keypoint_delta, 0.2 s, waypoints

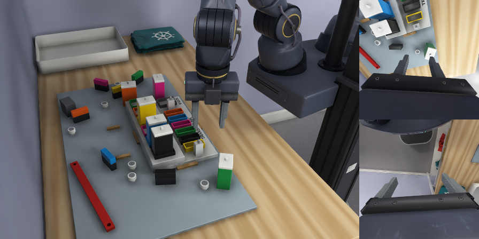R 328 262 1291, 0 100 0, -87 0 -50, 110. L 67 455 610, 0 100 0, 100 0 0, 50. Base. Camera 644, 0 59 81, 100 0 0

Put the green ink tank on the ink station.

R500500500500500500500500500 L535532483501500490502500508 B500500500
